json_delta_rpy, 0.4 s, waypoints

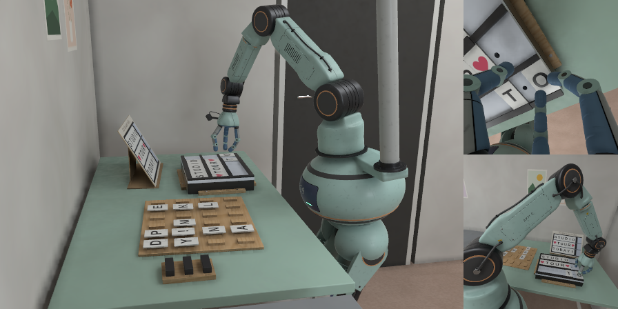R 251 -452 84, 11 5 -99, -91 -40 -12, 42, tips 0 -49 147, 17 9 146, -17 9 147. Base. Camera 612 1329 541, -20 -94 -26, -98 21 0

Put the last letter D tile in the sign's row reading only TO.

{"arm": {"position": {"x": -3.5, "y": -6.6, "z": 0.9}, "rotation": {"roll": 0.2, "pitch": -0.2, "yaw": 28.1}, "grip": 0.29, "thumb": {"thumb_x": 0.0, "thumb_y": 0.0, "thumb_z": 0.1}, "index": {"index_x": -0.2, "index_y": 0.0, "index_z": 0.0}, "middle": {"middle_x": 0.9, "middle_y": -0.3, "middle_z": -0.2}}, "base": {"forward": -0.1, "left": 0.1, "turn_left": 0.0}}
